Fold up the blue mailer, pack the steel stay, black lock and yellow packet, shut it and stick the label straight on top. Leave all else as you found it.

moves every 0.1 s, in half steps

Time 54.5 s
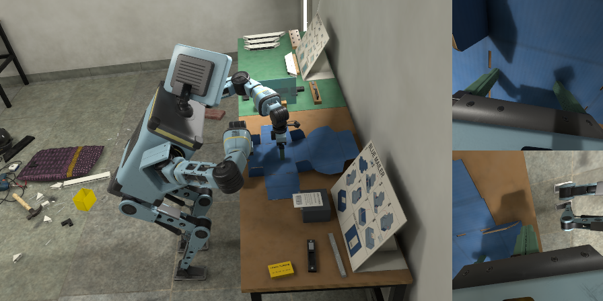C538 R481813609500600500400500502000e471754532 L530828650500600501498501400110e490763715

R510558492
R510548495
R511534499e504512501
R513516501
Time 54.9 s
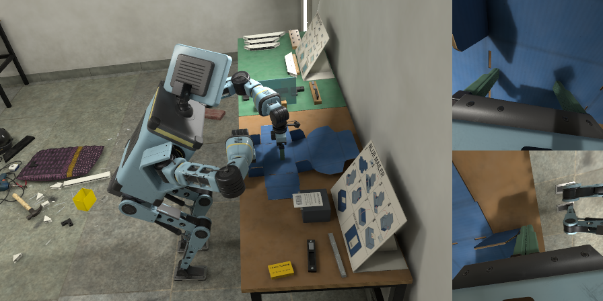C538 R483822608500600500400500501000e472760532 L530828650500600501498501400110e490763715

R516494501
R520474499
R525462499
R530462500
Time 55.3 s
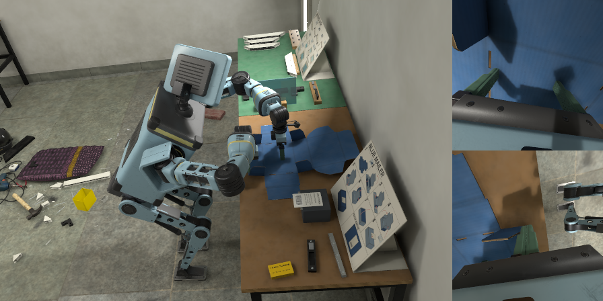C538 R486816608500600500400500501000e472758532 L530828650500600501498501400110e490763715

R538466500
R542470498
R547474499
R551480500
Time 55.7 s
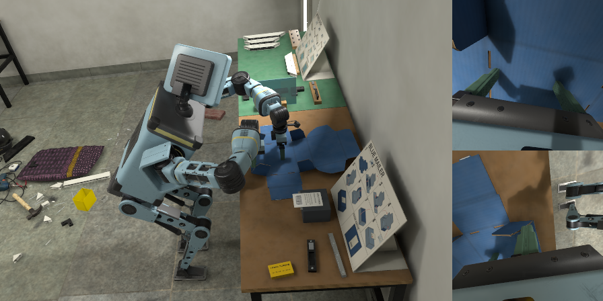C538 R494810608500600500400500501000e473756534 L530828649501600501498501400109e490763715

R554488500e506490514
R556498497
R556506497
R555514496
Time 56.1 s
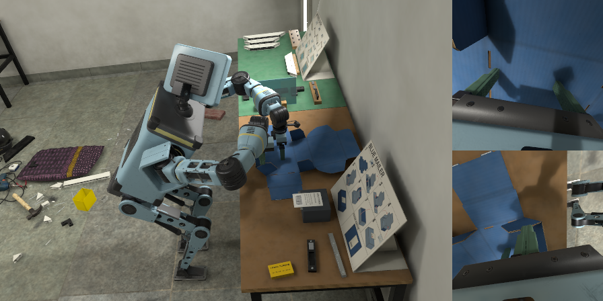C538 R505807608500600501400500501000e474755537 L530828649501600501498501400109e490763715

R554524497
R551532497
R538536497
R520534496
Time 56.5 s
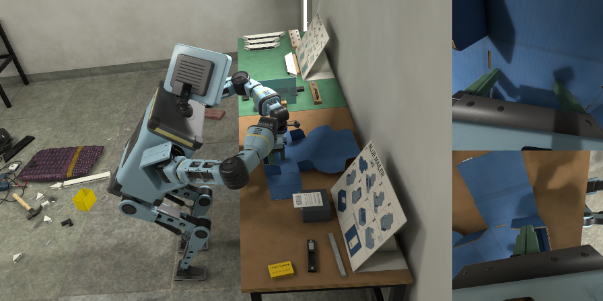C538 R514810608501600501400501502001e477757540 L530828649501600501498501400109e490763715

R504532498 L501502501499500501494
L506458505e495474506
L512412511497510500495e492456509
L515388516499528499500e489450506
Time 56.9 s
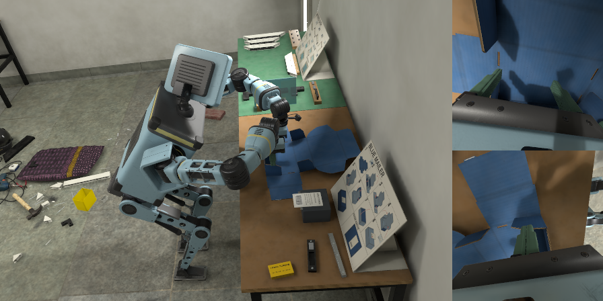C538 R515810608502600501400502502000e477758540 L531816651500600500493500400100e489759716

L519402520500548500500e489464506
L524428524500566500500e493474502
L531456528500574500500
L538476529500576500500
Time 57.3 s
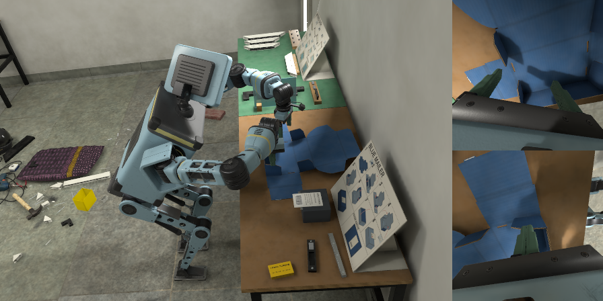C538 R515810608502600501400502502000e477758540 L537802657500600499447499415100e488753716

L541490529500578500500
L542498528501580499500
L542500528501580499500e505506486
L542502528501578499500e502502486
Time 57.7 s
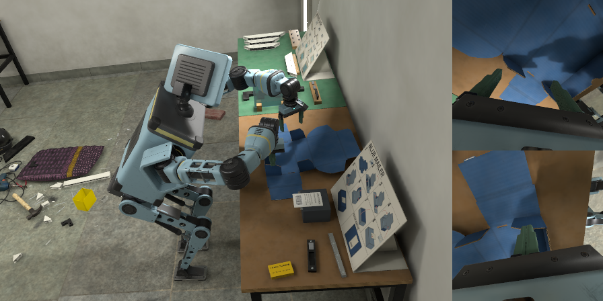C538 R515810608502600501400502502000e477758540 L546801663500600499409499459100e489755715

L539516525501574499500
L535542524501568499500
L524568519501548499500
L508594510500524500500
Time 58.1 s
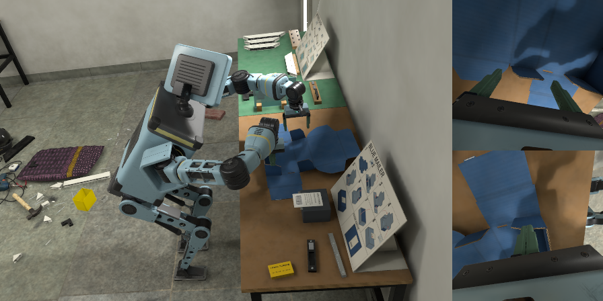C538 R515810608502600501400502502000e477757540 L551811668500600500400500500100e490761714

L497584500
L499542499
R493526499 L501508499
L500500500
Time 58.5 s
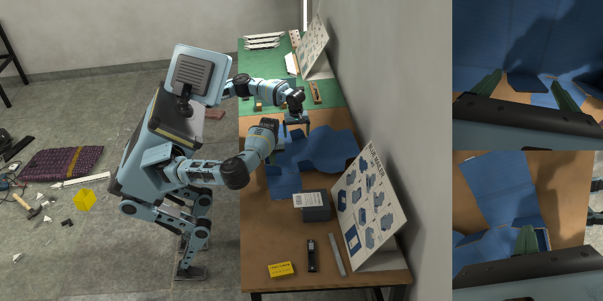C538 R515810608502600501400502502000e477758540 L551820668500600500400500501100e491767716

hold
hold
L490500502500496500500e496488513
L478496504500492500500e494486527
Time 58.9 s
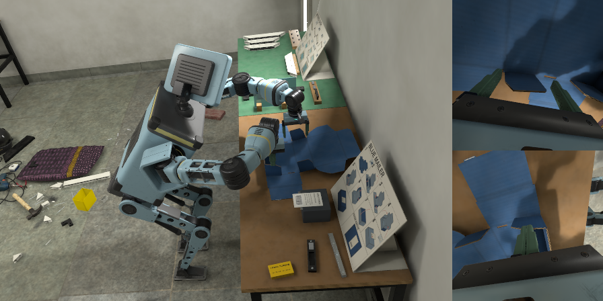C538 R515810608502600501400502502000e477757540 L549819668500600500400500499100e490766717

L472482501
L470470500
L469464499
L463470499500500500493
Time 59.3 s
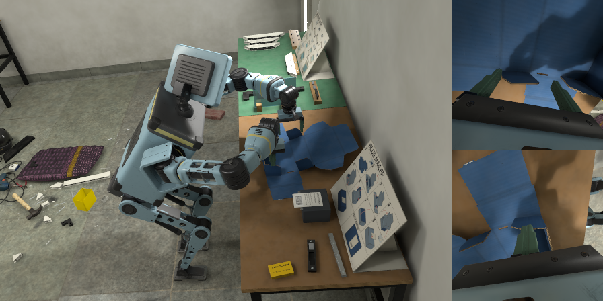C538 R515810608502600501400502502000e477758540 L542813668500600500400500498100e489762723

L462474498
L463480499500500500486
L463488499
L460494499500500503492e493490523
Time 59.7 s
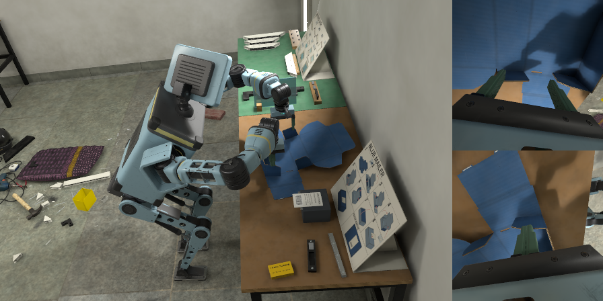C538 R515811608501600501400501501000e477758540 L534809668501600500400501498079e487760728

L459500498e490492523
L460506499e493496520
L457514499e493502523
L459520501e493504523
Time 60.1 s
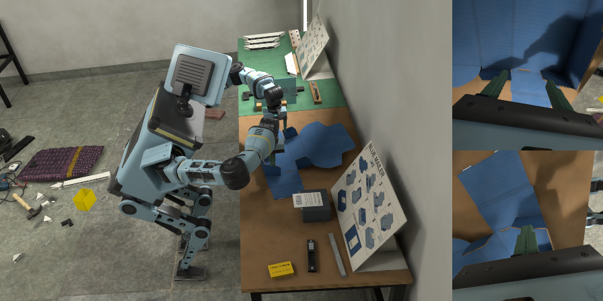C538 R515811608501600501400501501000e477758540 L525811668500600500400500498078e485758733

L474520498
L493516499
L499516499
hold
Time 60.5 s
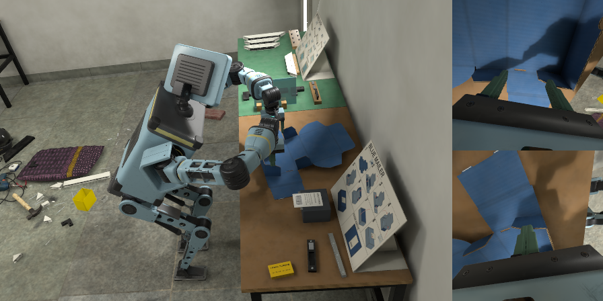C538 R515811608501600501400501501000e477758540 L523812668500600500400500497077e484759735

hold
R496500499 L499516499
R493480505497498503516 L499518499
R483462531499494501500 L500518500
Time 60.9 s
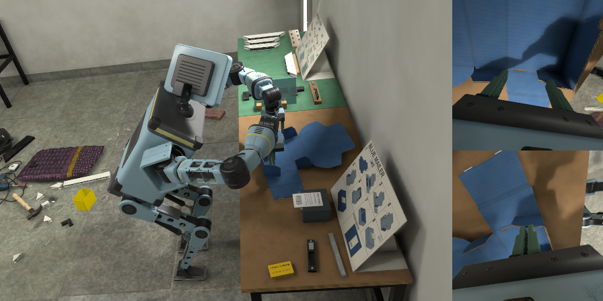C538 R514808609500600500400500500011e477757540 L523812668499600500400499498077e485759735

R470458560500490500521e510468539 L500518500500500497500
R459474581500486500500e517472553
R455496591500484500506e523486564
R460526586500486500500e523500558
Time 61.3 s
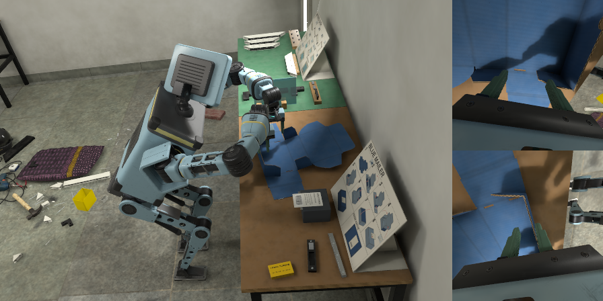C538 R505804626500600500401500490031e480752551 L523812668499600500400499498077e485759735

R468554568500488500500
R482580538
R495594512501498501470
R501586499
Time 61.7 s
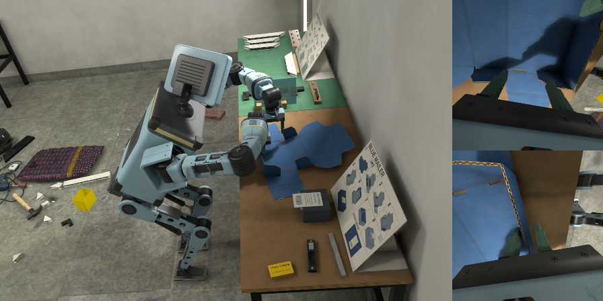C538 R501821633500600500401500486020e485759558 L523812668498600500400498498077e485759735

R501562499
R500532500
R500518500
hold
